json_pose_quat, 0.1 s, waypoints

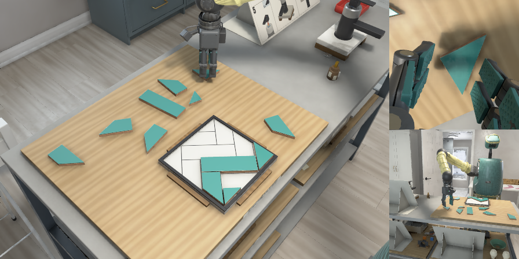R 857 -323 924, -2 1 -100, 69 -72 -2, 56. Base. Camera 244 398 1675, 45 -49 -74, -72 -69 2
{"arm": {"position": [0.857, -0.323, 0.924], "rotation": [0.009, -0.928, -0.374, 0.006], "gripper": 0.056}, "base": [0.000, 0.000, 0.000]}

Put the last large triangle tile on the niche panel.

{"arm": {"position": [0.861, -0.325, 0.921], "rotation": [0.004, -0.927, -0.374, 0.002]}, "base": [0.000, 0.000, 0.001]}
